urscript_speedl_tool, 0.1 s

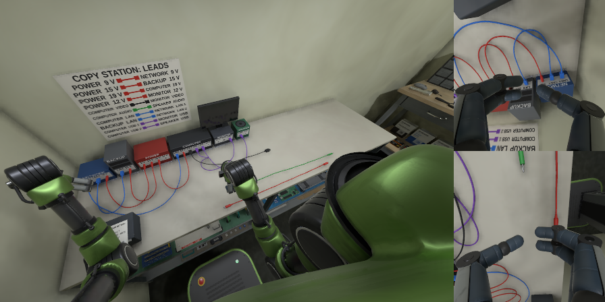R 11 654 342, -4 100 2, 35 4 -94, 16, tips 0 -17 129, 12 16 130, -12 16 130. L -566 558 275, 0 95 30, -100 1 -2, 19, tips 0 19 129, 12 -17 130, -12 -18 131. Base. Head -24 50. Camera 1601, 1 77 64, 100 -1 0

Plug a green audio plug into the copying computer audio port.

speedl(in_tool([0.019, -0.002, 0.003, 0.00, -0.03, 0.00]), a=5) # right
rq_move(217) # right
set_thumb([0.000, 0.000, 0.000]) # right
set_index([0.000, 0.000, 0.000]) # right
set_middle([0.000, 0.000, 0.000]) # right
speedl(in_tool([-0.011, -0.018, -0.004, -0.03, 0.01, 0.01]), a=5) # left
rq_move(216) # left
set_thumb([0.000, 0.000, 0.000]) # left
set_index([0.000, 0.000, 0.000]) # left
set_middle([0.000, 0.000, 0.000]) # left
set_base([0.006, -0.238, 0.00])
set_head([0.00, 0.00])
